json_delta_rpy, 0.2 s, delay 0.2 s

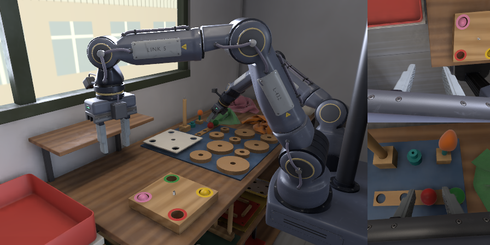R 708 -391 71, 57 3 -82, 5 -100 0, 49. L 432 519 310, 0 0 -100, -18 -98 0, 50. Base. Camera -85 923 591, 57 -75 -34, -80 -60 0

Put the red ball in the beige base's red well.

{"right": {"position": {"x": 0.0, "y": 0.6, "z": -17.7}}}
